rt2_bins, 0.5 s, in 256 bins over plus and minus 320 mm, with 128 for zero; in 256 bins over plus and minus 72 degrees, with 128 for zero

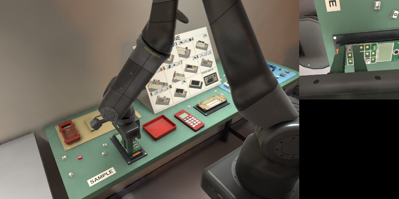R 378 263 48, 0 0 -100, 100 2 0, 14. Base. Camera -87 442 594, 70 -41 -58, -53 -85 -4

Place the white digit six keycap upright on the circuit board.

0 132 134 133 128 128 127 213 128 128 128
